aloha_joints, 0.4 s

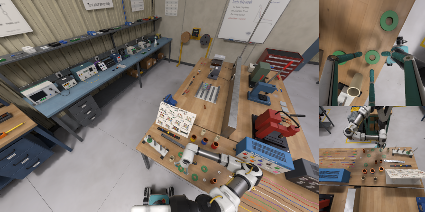R joints 59 65 -84 128 -115 80 103, 309 -217 40, 0 0 -100, -77 64 0, 70, tips 0 -41 200, 36 20 199, -36 21 199. Torso joints 491. Base. Camera 55 -12 1137, 68 -1 -73, -2 -100 -1
[1.032, 1.142, -1.470, 2.228, -1.999, 1.404, 1.804, 0.40, 0.000, -0.041, 0.200, 0.036, 0.020, 0.199, -0.036, 0.021, 0.199, 0.491, 0.000, 0.000, 0.000]

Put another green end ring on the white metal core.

[1.024, 1.136, -1.491, 2.211, -2.018, 1.383, 1.803, 0.40, 0.000, -0.042, 0.200, 0.036, 0.020, 0.200, -0.036, 0.020, 0.200, 0.491, 0.000, 0.000, 0.000]
